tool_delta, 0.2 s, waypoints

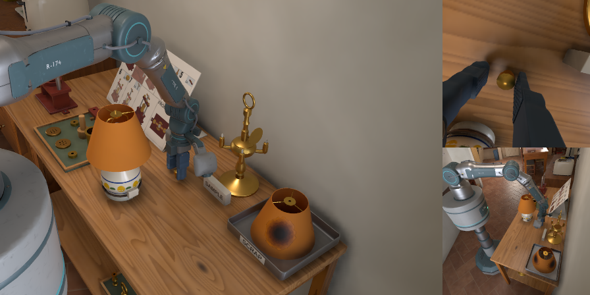R -65 925 1095, 0 100 0, 58 0 -82, 42. Base. Camera 948, 4 59 80, 100 -7 0

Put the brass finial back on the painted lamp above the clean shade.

R500499500500500500500 B500500500
